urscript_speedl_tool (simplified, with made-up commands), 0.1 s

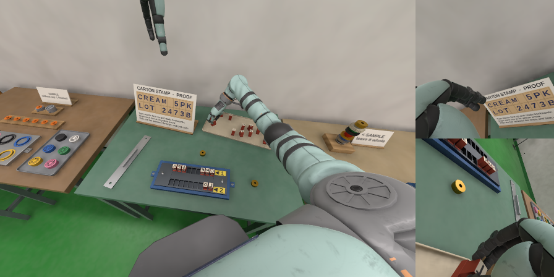R 45 495 525, -13 97 19, -79 1 -62, 13, tips 13 27 104, 20 53 105, 5 52 105. L -101 100 345, 0 100 0, 39 0 -92, 81, tips 13 10 103, 20 -89 104, 5 -89 105. Base. Head -23 47. Camera 571, 2 77 63, 100 -3 0

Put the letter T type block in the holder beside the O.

right: speedl(in_tool([0.111, 0.176, -0.122, 0.03, 0.18, -0.54]), a=5)
right: rq_move(254)
right: set_thumb([0.000, 0.000, 0.000])
right: set_index([0.000, 0.000, 0.000])
right: set_middle([0.000, 0.000, 0.000])
left: speedl(in_tool([0.000, 0.000, 0.000, 0.00, 0.00, 0.00]), a=5)
left: rq_move(0)
left: set_thumb([0.000, 0.000, 0.000])
left: set_index([0.000, 0.000, 0.000])
left: set_middle([0.000, 0.000, 0.000])
set_base([0.000, 0.000, 0.00])
set_head([0.00, 0.00])
